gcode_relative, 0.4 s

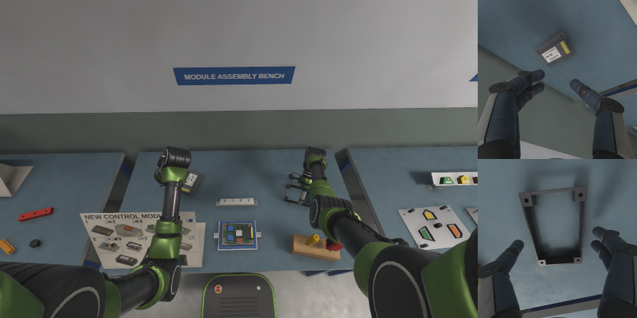R 537 -327 50, 0 0 -100, 96 -29 0, 107, tips 0 -63 146, 12 61 147, -12 61 147. L 534 260 228, 39 3 -92, -49 86 -18, 39, tips 0 28 145, 12 -28 146, -12 -28 146. Base. Camera 107 -2 968, 58 -1 -82, -2 -100 0

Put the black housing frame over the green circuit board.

T1 G91 G1 X1.7 Y-0.2 Z-21.5 A0.5 B0.0 C-0.5 S107.2
T2 G91 G1 X0.0 Y0.0 Z0.0 A0.0 B0.0 C0.0 S39.7
